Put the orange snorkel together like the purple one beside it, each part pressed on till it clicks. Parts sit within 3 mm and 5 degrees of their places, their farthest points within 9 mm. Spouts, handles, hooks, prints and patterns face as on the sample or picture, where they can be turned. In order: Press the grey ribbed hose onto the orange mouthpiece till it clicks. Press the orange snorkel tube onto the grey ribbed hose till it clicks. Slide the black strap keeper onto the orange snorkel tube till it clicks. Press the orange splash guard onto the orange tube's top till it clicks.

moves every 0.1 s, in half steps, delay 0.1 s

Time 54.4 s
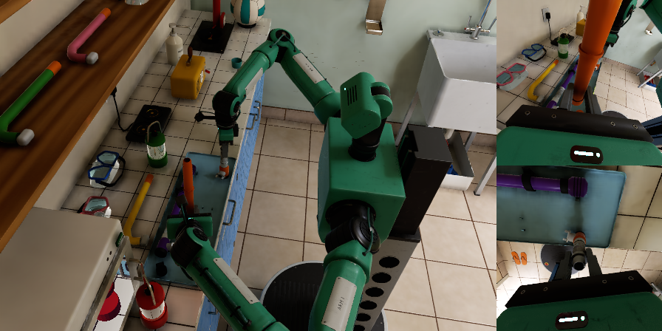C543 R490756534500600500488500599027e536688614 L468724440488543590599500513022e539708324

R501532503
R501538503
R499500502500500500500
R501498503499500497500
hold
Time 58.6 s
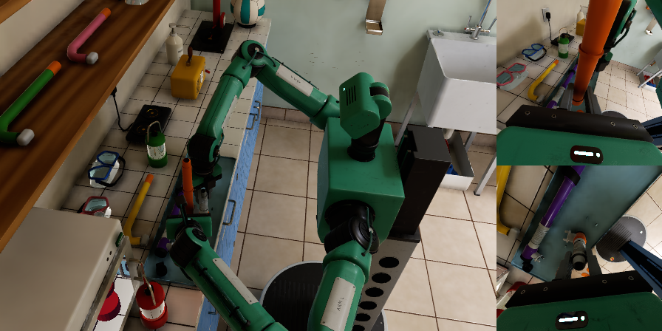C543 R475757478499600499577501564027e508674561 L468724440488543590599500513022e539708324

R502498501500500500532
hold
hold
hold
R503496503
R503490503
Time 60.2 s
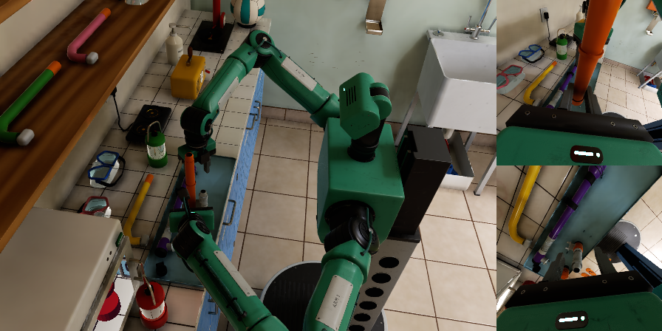C543 R469742490499600499577501564059e515670574 L469724446488543590599500513022e535705327

R533544592e532518577 L519500598e439452548
R536546591 L518500593e441448554
R536540585 L517504580e448456552
R531536574 L512512563
R524528559 L509520541
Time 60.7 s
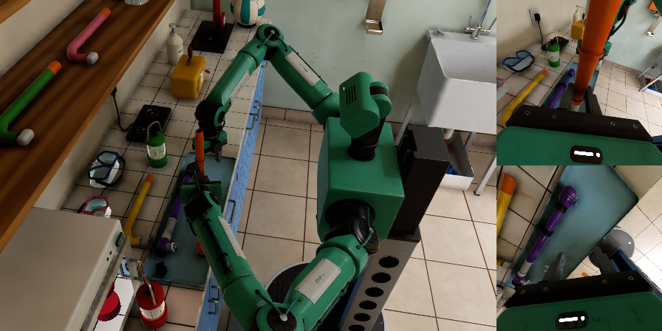C543 R478755518499600499577501564059e525676596 L473726472489543590599500513022e520693339

R516518539 L505526521
R510510520 L502524507
L502518501
L503510499
hold
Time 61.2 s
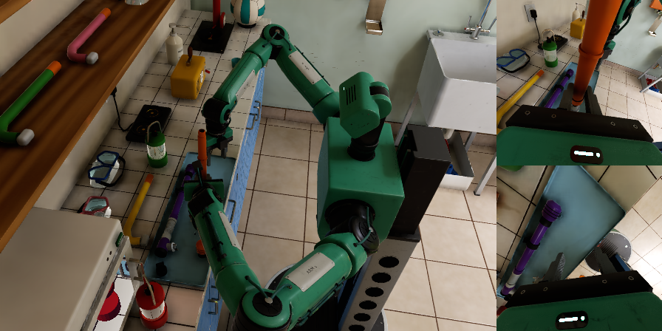C543 R482760527499600499577501564059e530679604 L474732479488543590599500513022e515692344

R502498501
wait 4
L503498499
hold
hold
hold
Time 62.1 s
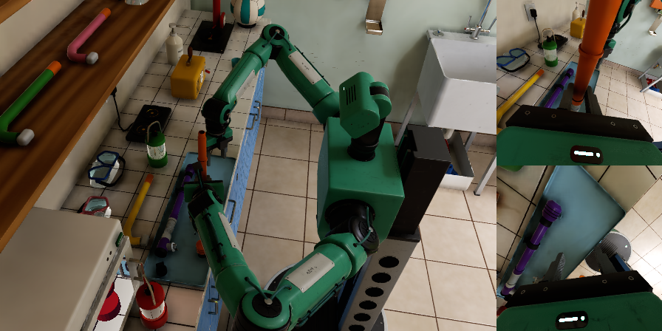C543 R482760527499600499577501564059e530679604 L474732478488543590599500513022e515692344

L502500501
L502502501
L502504501
L503508503501500498500
L503510503
L502508501
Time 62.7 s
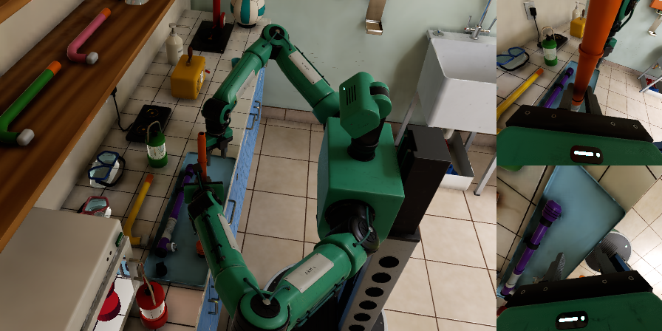C543 R482760527499600499577501564059e530679604 L474734479489543590599499513022e514693344

L502508501
L504508501
L504510501
L502510501
L502508501
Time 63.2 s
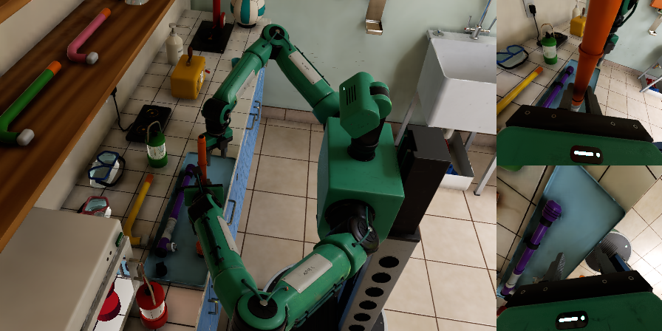C543 R482760527499600499577501564059e530679604 L474737479489543590599499513022e513695344

L502508501
L504510501
L502510501
L502508501
L503508499
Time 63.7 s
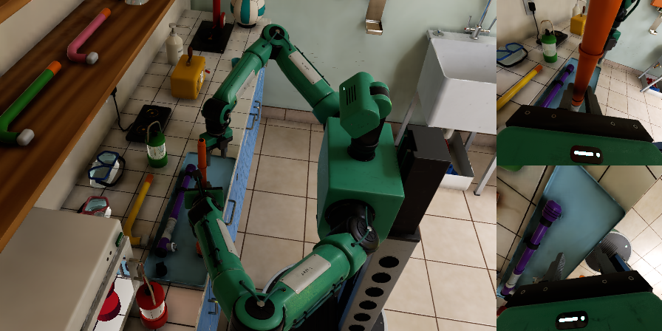C543 R482760527499600499577501564059e530679604 L474740479489543590599499513022e513696344

L504510499
L504510501
L502514501
L502520501
L502524501
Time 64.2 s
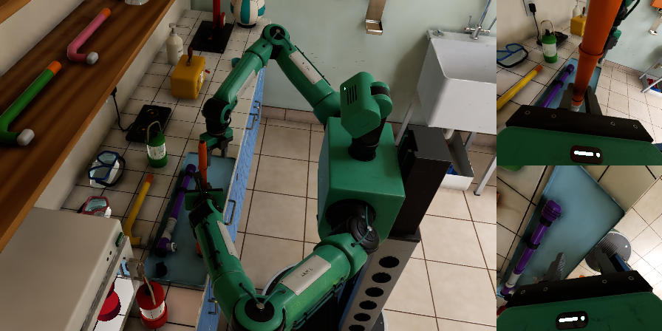C543 R482760527499600499577501564059e530679604 L474741479488541590599500513022e512698344

L502528501
L502534501
L501536503
L499500502498500499500
L499500502496500499500
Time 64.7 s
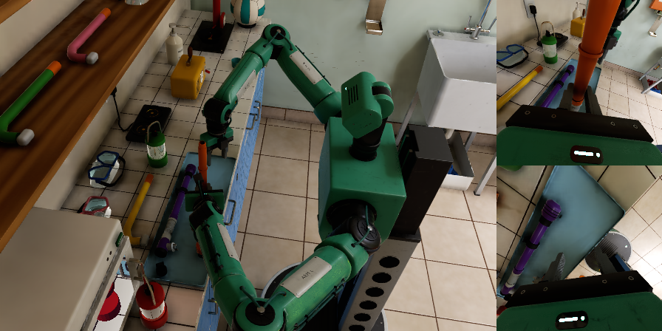C543 R483760527499600499577501564059e530679604 L474741478488540591599500513022e512700343

hold
hold
hold
hold
L502502501498500499532
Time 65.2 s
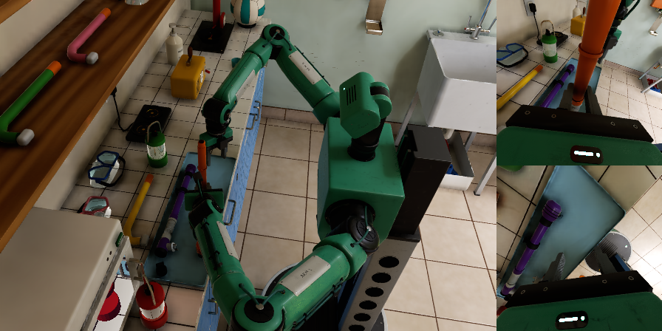C543 R482760527499600499577501564059e530679604 L474741479488541590599500513022e512698344

R502500501 L504502501496500499500
hold
hold
L503498499
L503498491
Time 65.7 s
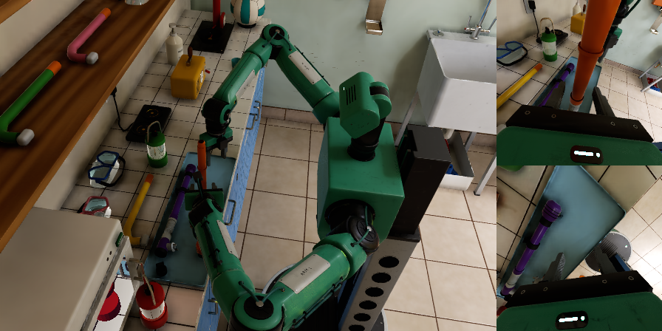C543 R482760527499600499577501564059e530679604 L474742479489543590599499513054e512697344

L504496482
L506494470500502500500
L509494461500504500500
L511498455498510499500
L515500458496520499500
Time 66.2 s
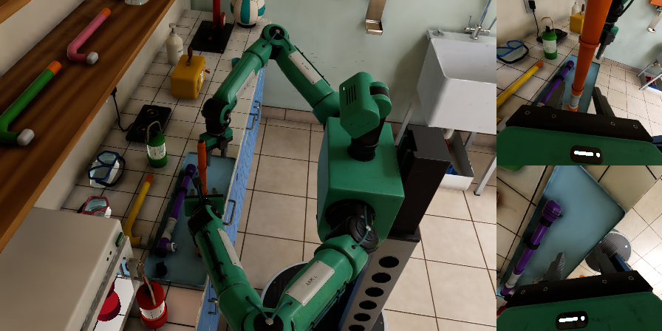C543 R482760527499600499577501564059e530679604 L475741471491543590599499510054e517701339

L515504469496530501500
L518506479493540502500
L520508486493546502500e471530517
L519508488493550502500e461524527
L520510486490550503500
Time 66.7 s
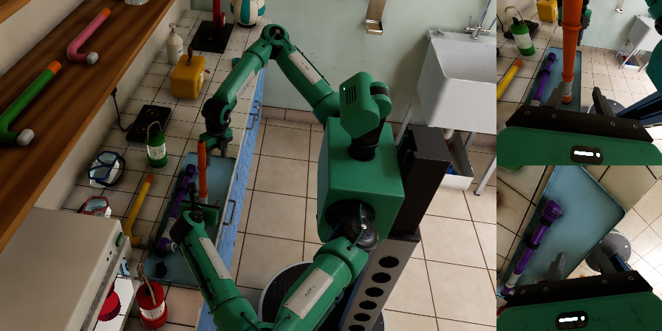C543 R482760527499600499577501564059e530679604 L479743464521548585597500476054e517711337

L520510486492550504500
L518510485492550504500
L516510484492550506500
L517510483492552506500e456494546
L513510481494552506497e458490549
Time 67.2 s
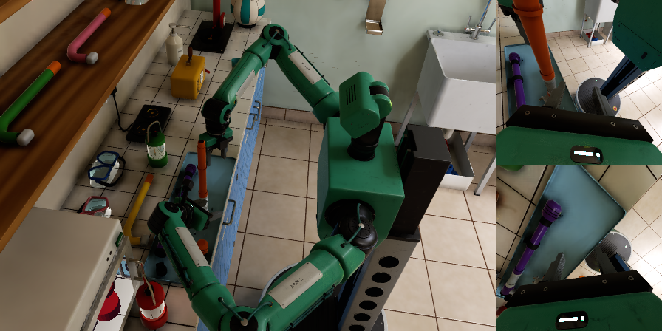C543 R482760527499600499577501564059e530679604 L483746460553554565578500437054e506713346

L505510479495550509500
L500510477495550509497
L492510474495550509500
L486510472495550509497
L480510472497550509500
